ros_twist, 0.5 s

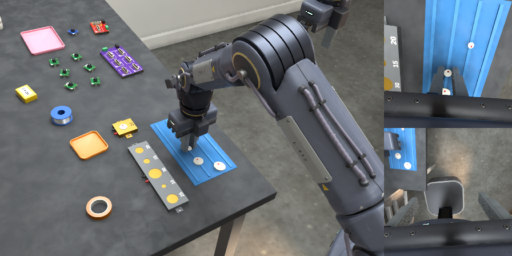R 438 -80 1073, 0 0 -100, 0 -100 0, 110. L 574 123 798, 4 -1 -100, -14 -99 0, 14. Camera 84 637 1544, 49 -52 -70, -67 -74 8

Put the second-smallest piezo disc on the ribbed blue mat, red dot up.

right_twist: {linear: {x: 0.000, y: 0.000, z: 0.000}, angular: {x: 0.00, y: 0.00, z: 0.00}}
right_gripper: {position: 0.110}
left_twist: {linear: {x: 0.000, y: 0.000, z: 0.000}, angular: {x: 0.00, y: 0.00, z: 0.00}}
left_gripper: {position: 0.029}
